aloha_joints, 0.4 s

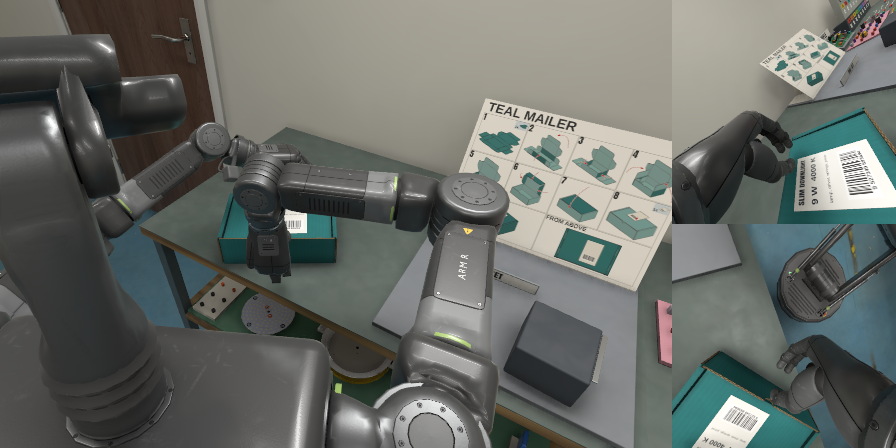R joints 100 19 -90 105 84 -89 -102, 475 -16 881, 70 9 -70, -70 -9 -71, 31, tips 15 22 125, 23 68 126, 6 69 125, -10 41 66, -21 39 60. L joints 78 17 -56 62 95 -52 -40, 659 -25 914, 16 -39 -91, -35 84 -43, 14, tips 15 -32 125, 23 -61 125, 7 -61 125, -10 -40 66, -21 -39 59. Torso joints 205. Base. Camera -83 -154 1441, 76 5 -65, 8 -100 3
[1.361, 0.293, -0.974, 1.086, 1.664, -0.910, -0.702, 0.15, 0.015, -0.032, 0.125, 0.023, -0.061, 0.125, 0.007, -0.061, 0.125, -0.010, -0.040, 0.066, -0.021, -0.039, 0.059, 1.748, 0.328, -1.572, 1.825, 1.473, -1.546, -1.773, 0.33, 0.015, 0.022, 0.125, 0.023, 0.068, 0.126, 0.006, 0.069, 0.125, -0.010, 0.041, 0.066, -0.021, 0.039, 0.060, 0.205, 0.000, 0.000, 0.000]

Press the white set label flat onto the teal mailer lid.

[1.359, 0.292, -0.974, 1.084, 1.663, -0.909, -0.702, 0.15, 0.015, -0.032, 0.124, 0.023, -0.061, 0.125, 0.006, -0.061, 0.125, -0.011, -0.040, 0.066, -0.021, -0.039, 0.059, 1.842, 0.556, -1.509, 1.897, 1.593, -1.614, -1.928, 0.29, 0.015, 0.025, 0.125, 0.023, 0.068, 0.125, 0.006, 0.069, 0.125, -0.010, 0.041, 0.066, -0.021, 0.039, 0.059, 0.205, 0.000, 0.000, 0.000]
